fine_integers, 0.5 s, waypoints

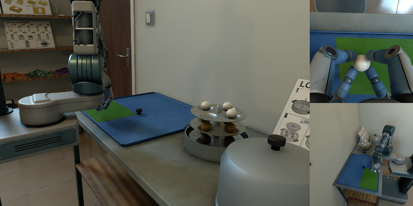R 346 185 881, 1 0 -100, 70 72 0, 31, tips 0 -25 156, 26 0 157, 0 24 157, -24 0 157. Base. Camera -79 -905 1243, 54 79 -29, 83 -56 1
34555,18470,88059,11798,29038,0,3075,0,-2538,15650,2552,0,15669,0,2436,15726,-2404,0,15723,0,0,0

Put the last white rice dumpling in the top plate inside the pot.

40360,496,93522,11711,29189,-95,1587,0,-2289,15557,2058,0,15467,0,1917,15544,-1893,0,15543,-8,-1,3
